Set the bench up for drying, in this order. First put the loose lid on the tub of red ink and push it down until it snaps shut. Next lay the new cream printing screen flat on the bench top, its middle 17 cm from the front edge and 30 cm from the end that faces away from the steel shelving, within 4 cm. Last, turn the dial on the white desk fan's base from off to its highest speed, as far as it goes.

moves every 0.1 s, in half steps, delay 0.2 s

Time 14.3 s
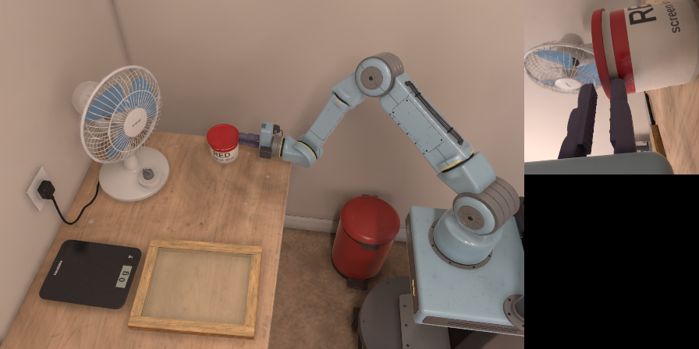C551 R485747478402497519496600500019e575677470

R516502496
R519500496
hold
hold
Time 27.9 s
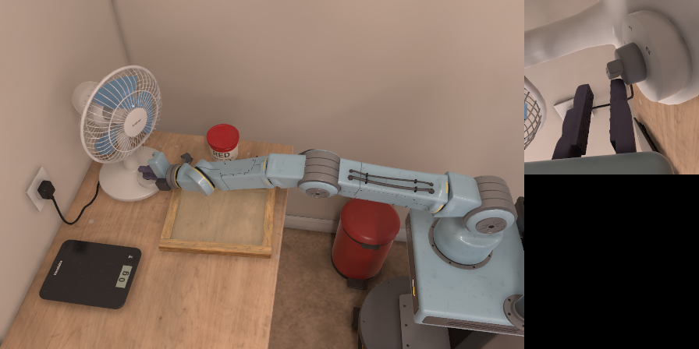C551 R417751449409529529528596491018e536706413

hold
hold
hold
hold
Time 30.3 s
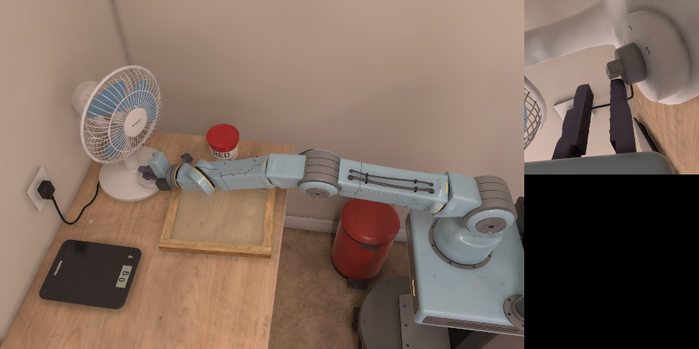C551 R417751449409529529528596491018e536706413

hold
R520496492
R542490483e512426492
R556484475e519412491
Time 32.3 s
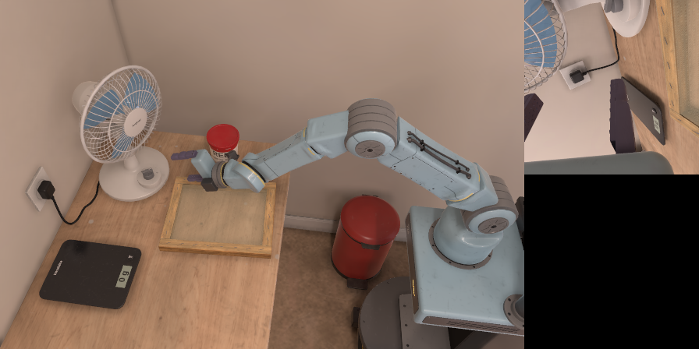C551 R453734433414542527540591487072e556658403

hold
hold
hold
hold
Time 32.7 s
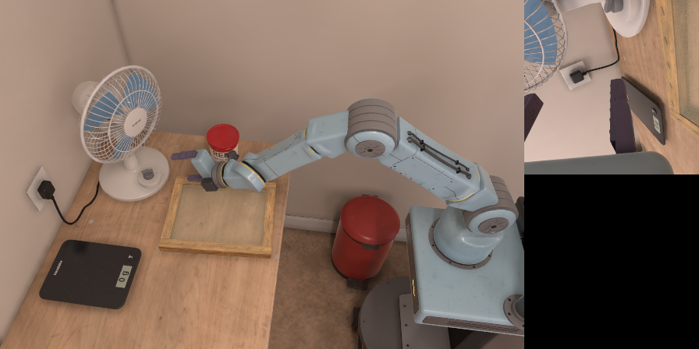C551 R453734433414542527541591487072e556658403

hold
hold
hold
hold
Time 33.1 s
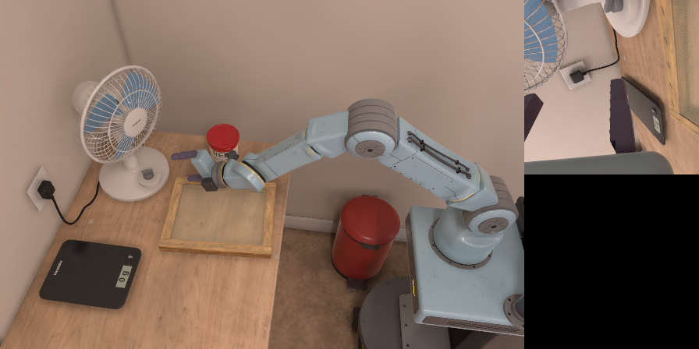C551 R453734433414542527541591487072e556658403

hold
hold
hold
hold
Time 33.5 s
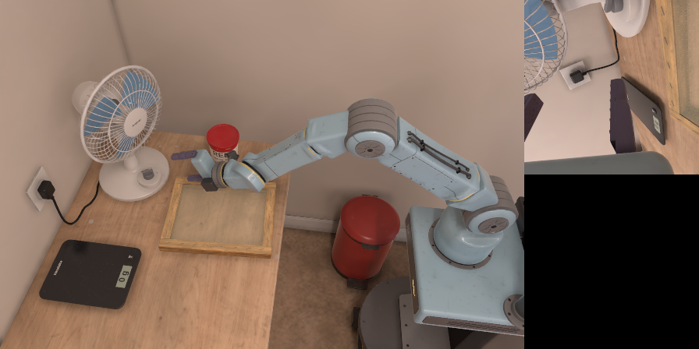C551 R453734433414542527541591487072e556658403

hold
hold
hold
hold
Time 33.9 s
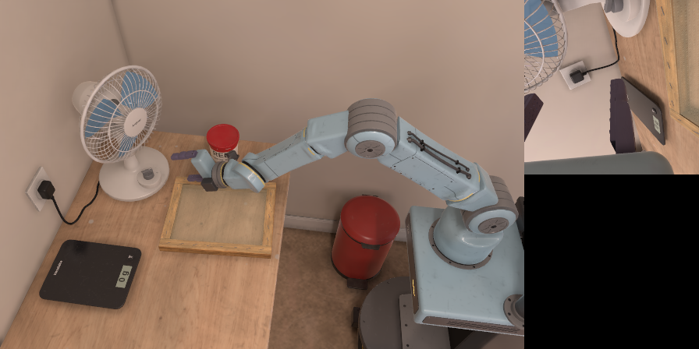C551 R453734433414542527541591487072e556658403

hold
hold
hold
hold
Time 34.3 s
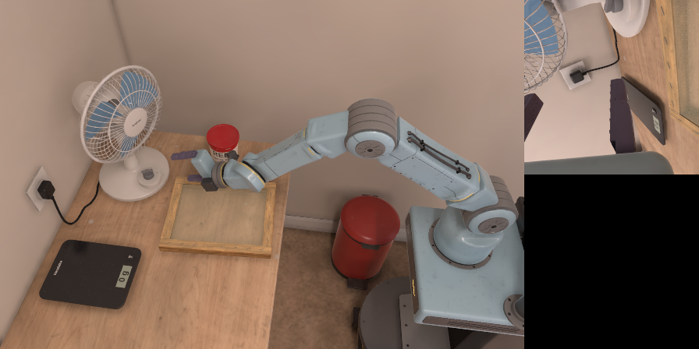C551 R453734433414542527541591487072e556658403

hold
hold
hold
hold
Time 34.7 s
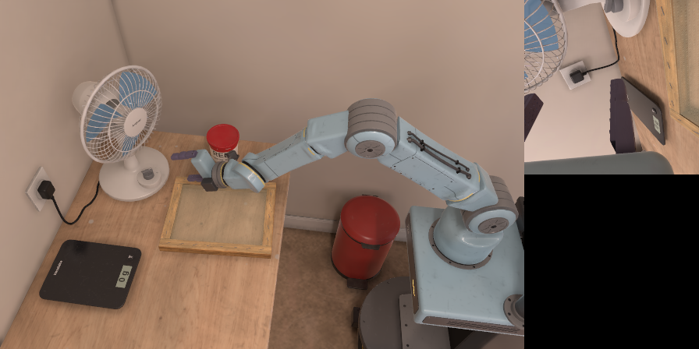C551 R453734433414542527541591487072e556658403

hold
hold
hold
hold
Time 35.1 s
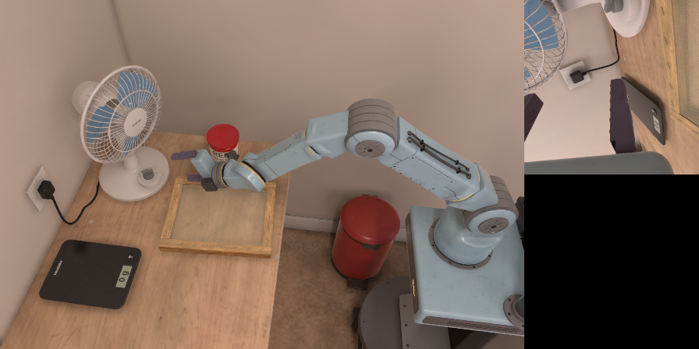C551 R453734433414542527541591487072e556658403

hold
hold
hold
hold
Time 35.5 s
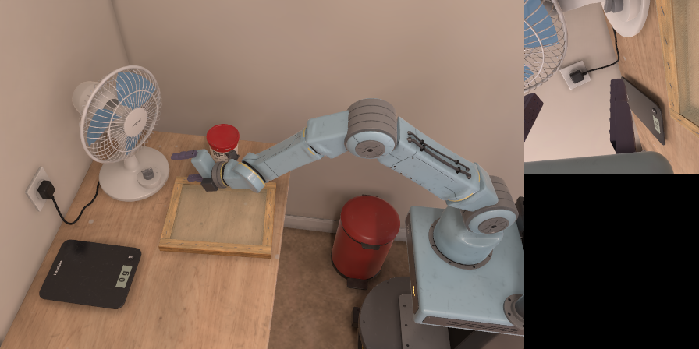C551 R453734433414542527541591487072e556658403

hold
hold
hold
hold
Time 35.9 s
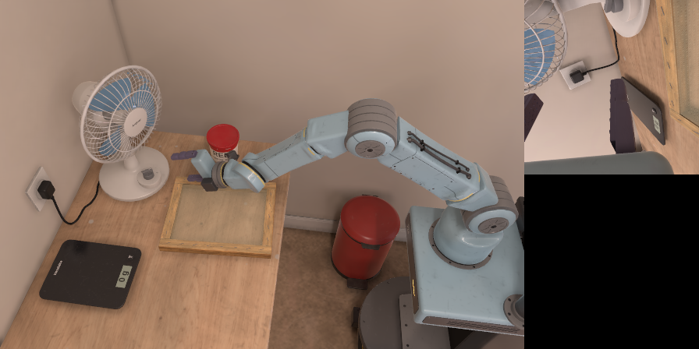C551 R453734433414542527541591487072e556658403

done
